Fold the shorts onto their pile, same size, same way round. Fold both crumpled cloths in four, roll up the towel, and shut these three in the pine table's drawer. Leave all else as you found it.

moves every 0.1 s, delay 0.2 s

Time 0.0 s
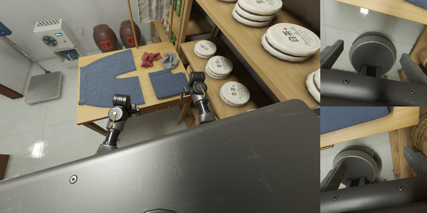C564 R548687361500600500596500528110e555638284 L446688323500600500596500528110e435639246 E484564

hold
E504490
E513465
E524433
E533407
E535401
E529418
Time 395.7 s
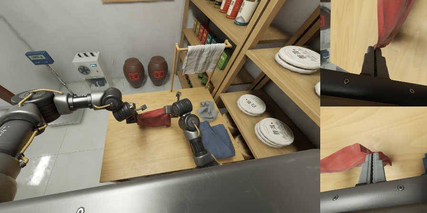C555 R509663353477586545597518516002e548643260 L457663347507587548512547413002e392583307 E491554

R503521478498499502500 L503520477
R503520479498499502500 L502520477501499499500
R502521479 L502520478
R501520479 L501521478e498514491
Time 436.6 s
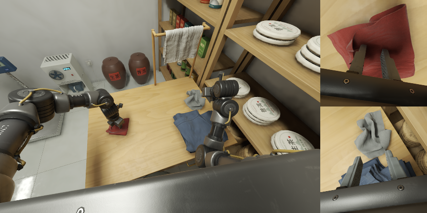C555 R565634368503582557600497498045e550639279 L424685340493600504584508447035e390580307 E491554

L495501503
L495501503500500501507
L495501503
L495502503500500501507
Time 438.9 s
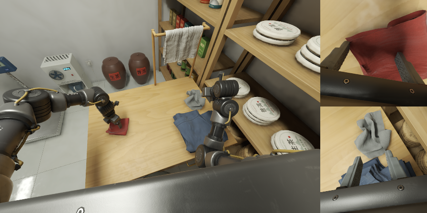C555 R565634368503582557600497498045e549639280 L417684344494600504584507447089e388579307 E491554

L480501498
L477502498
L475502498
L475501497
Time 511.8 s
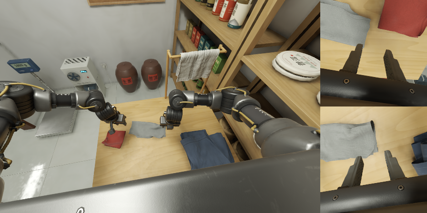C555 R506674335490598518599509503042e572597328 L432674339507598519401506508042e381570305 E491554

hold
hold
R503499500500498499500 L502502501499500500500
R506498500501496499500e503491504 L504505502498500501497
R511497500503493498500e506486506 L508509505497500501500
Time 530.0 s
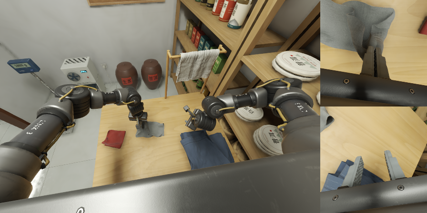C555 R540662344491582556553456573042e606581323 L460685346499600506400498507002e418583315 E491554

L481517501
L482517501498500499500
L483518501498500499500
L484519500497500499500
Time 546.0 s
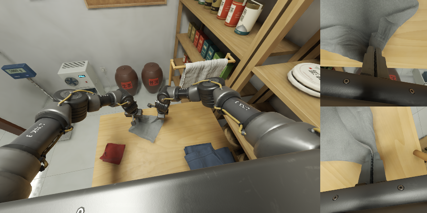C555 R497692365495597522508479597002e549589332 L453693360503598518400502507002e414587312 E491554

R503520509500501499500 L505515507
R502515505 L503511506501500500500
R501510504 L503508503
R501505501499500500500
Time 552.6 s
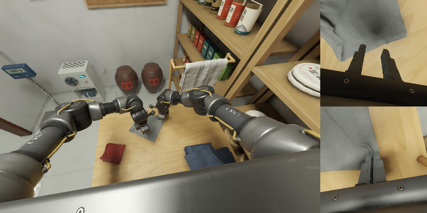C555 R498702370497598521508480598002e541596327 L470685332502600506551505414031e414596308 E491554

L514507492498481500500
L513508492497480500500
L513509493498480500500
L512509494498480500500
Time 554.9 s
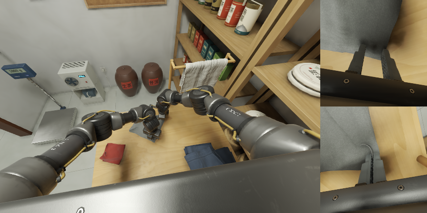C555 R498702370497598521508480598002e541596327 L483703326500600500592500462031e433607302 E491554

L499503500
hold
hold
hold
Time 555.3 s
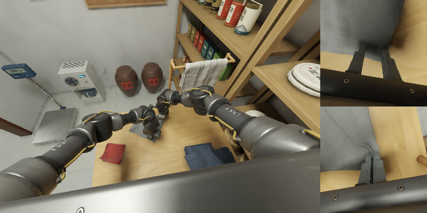C555 R498702370497598521508480598002e541596327 L483704326500600500593500463031e433608302 E491554

L501501500
L501502500
L500503500
L499503500
L500503500
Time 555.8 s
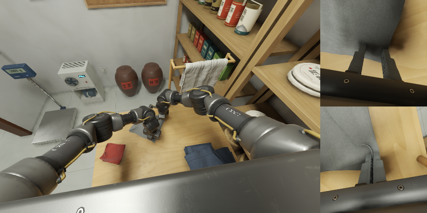C555 R498702370497598521508480598002e541596327 L483705326500600500593500463031e433608301 E491554

L500503500
hold
hold
hold
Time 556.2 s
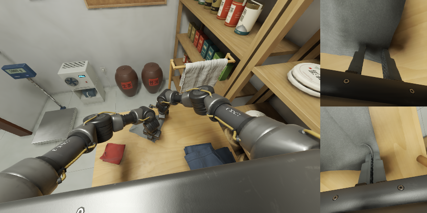C554 R498702370497598521508480598002e541596327 L483705326500600501593500463031e434609302 E491554

hold
L500503500500500500495
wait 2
L499502500
L499502500500500500496
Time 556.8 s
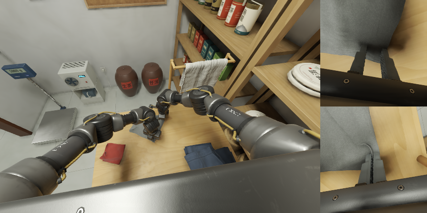C554 R498702370497598521508480598002e541596327 L483705326500600500593500463027e434609302 E491554

hold
L499503500
hold
L499503500500500500495
hold
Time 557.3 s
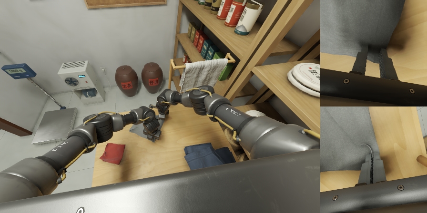C555 R498702370497598521508480598002e541596327 L483705326500600500593500462023e434609301 E491554

L499502500
hold
L499503500500500500495
hold
hold
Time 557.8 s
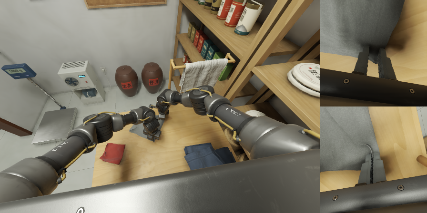C555 R498702370497598521508480598002e541596327 L483705326500600500593500462018e434609301 E491554

hold
L499502500500500500495
hold
L499503500
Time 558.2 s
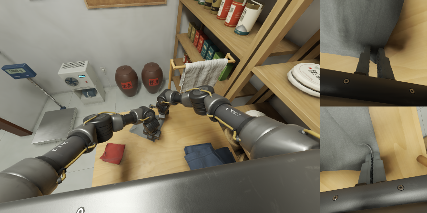C554 R498702370497598521508480598002e541596327 L483705326500600500593500462010e434609302 E491554

hold
L499503499500500500495
L499502499500500500495
hold
L499503500
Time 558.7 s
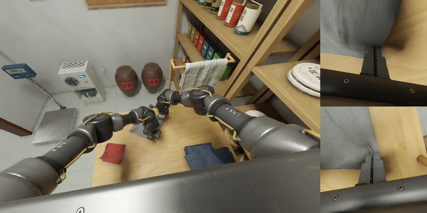C554 R498702370497598521508480598002e541596328 L483705326500600500593500462000e433609302 E491554

hold
hold
hold
hold
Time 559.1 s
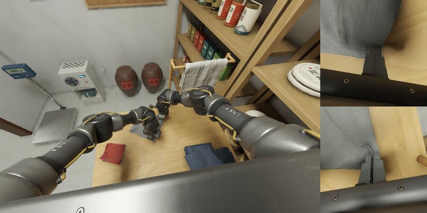C554 R498702370497598521508480598002e541596328 L483705326500600500593500462000e433609302 E491554

hold
hold
hold
hold
hold
hold
hold
L499502500
hold
L499503500
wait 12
L499502500
hold
L499503500
hold
hold
hold
hold
hold
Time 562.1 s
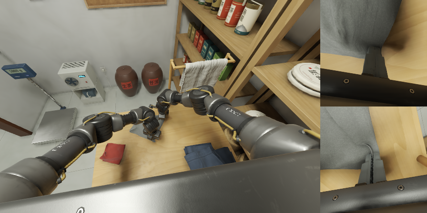C554 R498702370497598521508480598002e541596327 L483705326500600500593500462000e433609301 E491554

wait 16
L500499500500500500507
L499498500500500501510
L499495500
L498493501500499501522
L498492501
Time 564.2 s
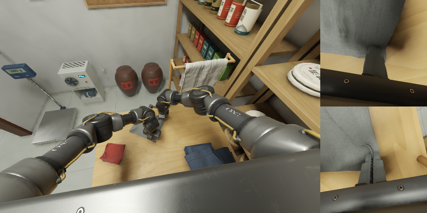C555 R498702370497598521508480598002e541596327 L483705326500600500593500462000e433609301 E491554

L497493501499499500536
L496495502
L496496503500500500533
L496498503
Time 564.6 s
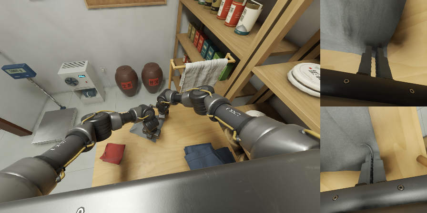C555 R498702370497598521508480598002e541596327 L482702326499600500593501463017e432608302 E491554

L497499502
hold
L499500501
hold
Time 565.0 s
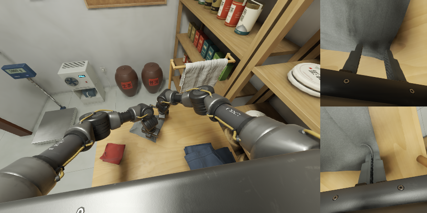C555 R498702370497598521508480598002e541596327 L480701327499600500593501463042e431607303 E491554

hold
hold
L500501500
L501502500
L501504501500501499500
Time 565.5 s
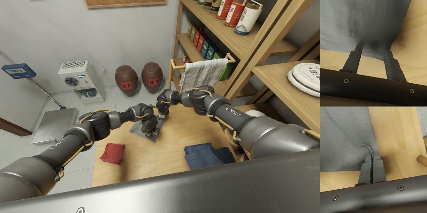C555 R498702370497598521508480598002e541596327 L480701328499600500593501463042e431607303 E491554

L502505501
L501505502
L502505501
L501504501
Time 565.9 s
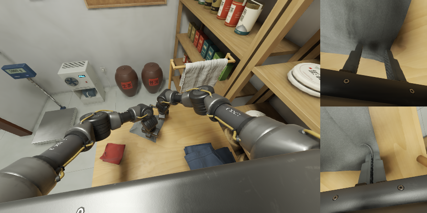C555 R498702370497598521508480598002e541596327 L481703328500600500593500462042e431607302 E491554

L501504500
hold
L501501500
hold
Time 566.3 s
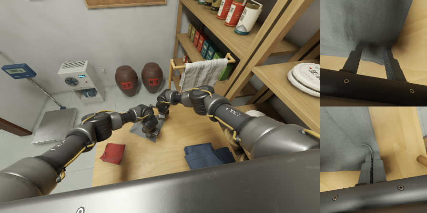C555 R498702370497598521508480598002e541596327 L481704328500600500593500462042e433608302 E491554

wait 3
L500501500
L500503500
L500504500
L500503500
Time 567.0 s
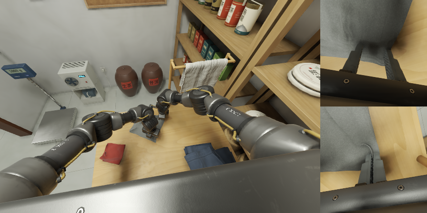C555 R498702370497598521508480598002e541596327 L481705329500600500593500462042e433608302 E491554

L500503500
hold
hold
hold
hold
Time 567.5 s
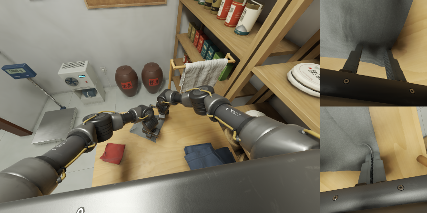C554 R498702370497598521508480598002e541596327 L481705329500600500593500462042e434608302 E491554

L500503500500500500496
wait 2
L499502500
L499502500500500500496
L499503500
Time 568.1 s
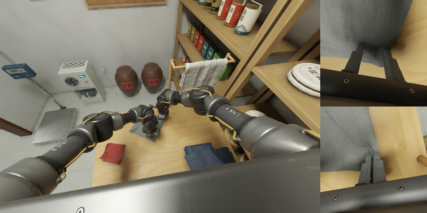C554 R498702370497598521508480598002e541596327 L481705329500600500592500462039e434608302 E491554

hold
hold
L499502500500500500496
hold
L499503500
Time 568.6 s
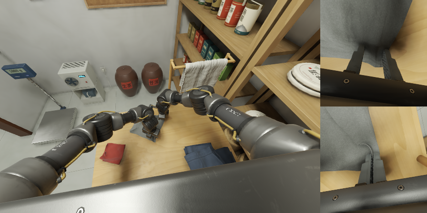C554 R498702370497598521508480598002e541596328 L481705329500600500592500462031e434608302 E491554

hold
L500503500500500500496
hold
hold
hold
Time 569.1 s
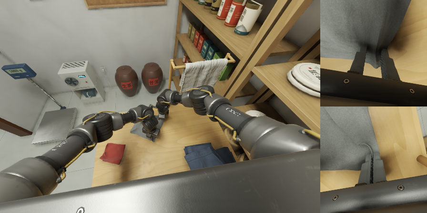C554 R498702370497598521508480598002e541596328 L481705329500600500592500462027e434608302 E491554

L499502500500500500496
hold
L499503500
hold
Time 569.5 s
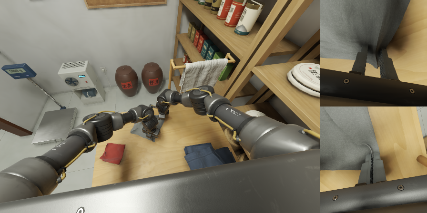C555 R498702370497598521508480598002e541596327 L481705329500600500592500462023e434608302 E491554

L499503499500500500497
hold
hold
hold
L499503500500500500496
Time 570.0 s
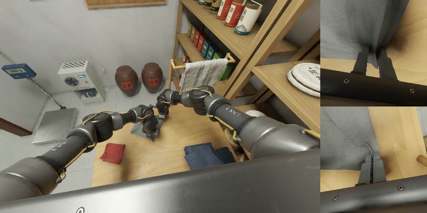C555 R498702370497598521508480598002e541596327 L481705329500600500592500462021e433608302 E491554

hold
L499503500500500500497
L500502500500500500492
L500503500500500500497
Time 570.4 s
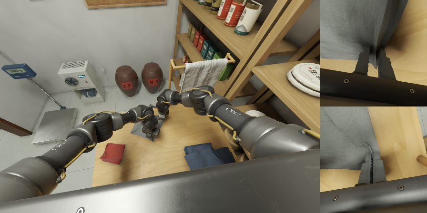C554 R498702370497598521508480598002e541596328 L481705329500600500592500462014e433608302 E491554

L499503500500500500504
hold
hold
L499503499500500500497
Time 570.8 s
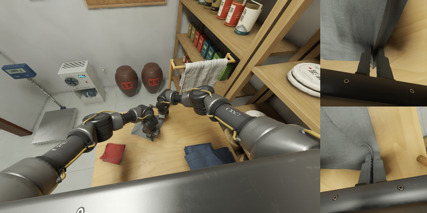C554 R498702370497598521508480598002e541596327 L481705329501600500592500462012e434608302 E491554

hold
hold
hold
L499503500500500500495
hold
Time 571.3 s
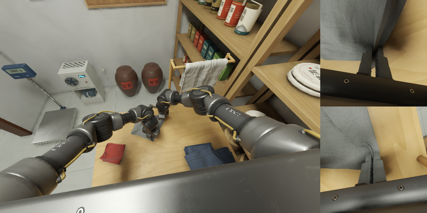C555 R498702370497598521508480598002e541596327 L481705329501600500592499462009e433608302 E491554

hold
hold
hold
hold
L499502500
hold
L499503500
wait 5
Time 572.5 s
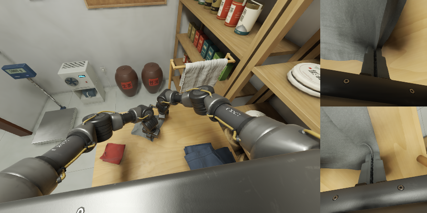C554 R498702370497598521508480598002e541596327 L481705329501600500592499461003e433608302 E491554

hold
hold
hold
hold
hold
hold
hold
hold
hold
hold
hold
hold
hold
L499502500
hold
L499503500
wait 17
L499502500
hold
L499503500
hold
hold
hold
hold
R500496500 L498499500
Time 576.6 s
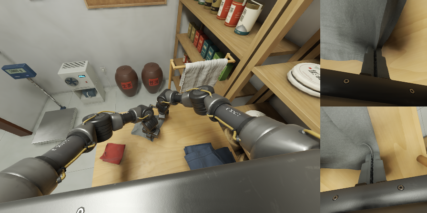C554 R498702370497598521508480598002e541596327 L481705329501600500592499462003e433608302 E491554

R500491500500501501500 L498494500501501500500
R500483500500503502500 L497486501503503500500
R500478499501504502500 L497478501504504499500
R500471499501505502500 L494471500505505499500
R500467498501506503500 L492467500506506499500
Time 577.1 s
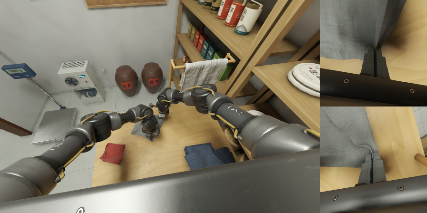C555 R498699370496598521509480597002e544594329 L481703328501600501592500460003e431608302 E491554

R500465498501508504500 L489466501506508499500
R499466498501509505500 L487468502505510500500e475483508
R498468498501511505500 L485470505505512501500e477474513
R497468498501512506500 L482471506505513501500e477471514
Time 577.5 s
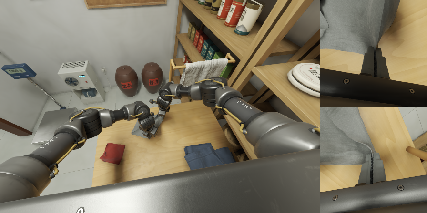C555 R498686369493597523520478596002e554587334 L477690329503599510588502452003e419602305 E491554

R496469498501513506500 L478472508504514501500e476470512
R495469498501513506500 L475473510504514502500e475467511
R493470498501513506500 L475473512504514502500e475468509
R493472498501513506500 L475474513505514501500e474472505
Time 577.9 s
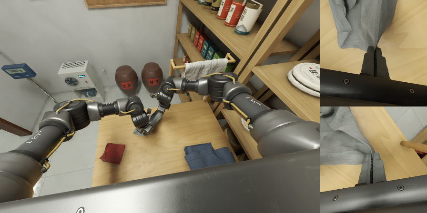C555 R497675368490596526534479592002e558584335 L471680331504599515579506440003e412594309 E491554

R493473498501513506500 L475475514505514501500
R493473498501513506500e504487504 L475475515505514502500
R492474498500513507500e503490503 L476476515504514503500
R492474499499514508500e504490503 L477475516505514503500
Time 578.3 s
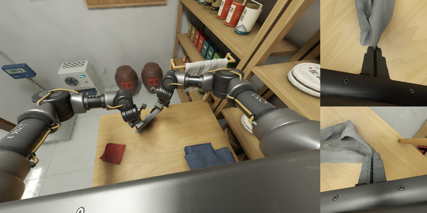C555 R495664368487595529551481584002e561580336 L462670336505598521567512426003e402583311 E491554

R492476499499515509500 L479476517505513503500
R492476499499515509500 L479477518505513504500
R491477499499515509500 L479477520505514504500
R490477499498515509500 L479477521506514504500
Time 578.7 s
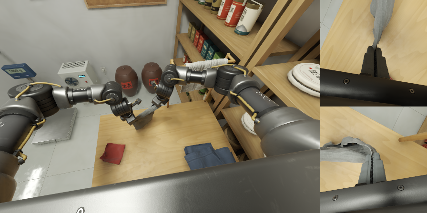C555 R492654367483593531567487573002e563577337 L453661342506596526552519417003e393575310 E491554

R489478498498515509500e498489503 L479478522506514504500
R488479498498514509500e497484504 L479479522505513505500
R489481499499513508500e498485504 L481481522505512504500
R491486499499511507500 L485484519504510503500
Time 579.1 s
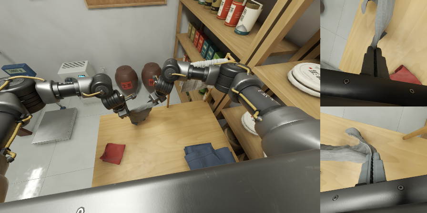C555 R488645367479592533581498559002e563575338 L445652349506595532535528410003e386568309 E491554

R494490499499508505500 L489489514503507502500e491498495
R495492499499506503500 L493492510502505502500e494498497
L496496505
hold
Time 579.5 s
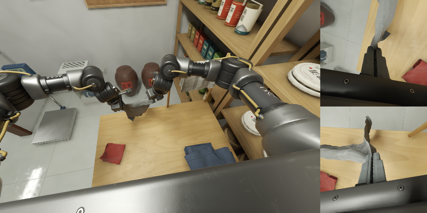C555 R485639366475590535589506546002e562571339 L439646357506593536521534408003e382563307 E491554

L500500500501500500500
hold
hold
hold
